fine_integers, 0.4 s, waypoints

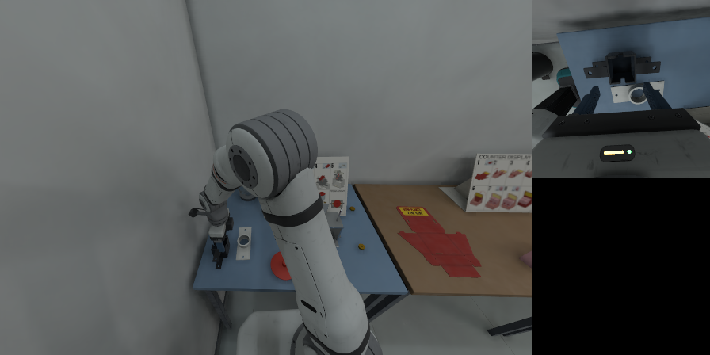R 407 291 105, 0 0 -100, 100 -7 0, 80. Base. Camera 9 146 728, 78 -4 -63, -5 -100 0
40670,29128,10517,22958,21391,34,7983,0,0,0

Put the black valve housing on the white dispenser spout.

41022,29133,5209,22994,21383,74,7983,-7,0,-2
